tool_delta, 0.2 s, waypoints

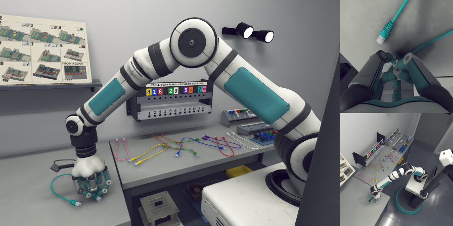R -251 436 505, 8 99 -7, 65 0 76, 6, tips 0 -2 141, -14 5 114, 5 12 140, -9 16 142, 21 7 89. Base. Camera 1308, 0 27 96, 100 -2 0

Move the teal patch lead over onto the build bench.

R500500500500500500510t500488503i495502493m506505500r501496501l499500504 B500500500
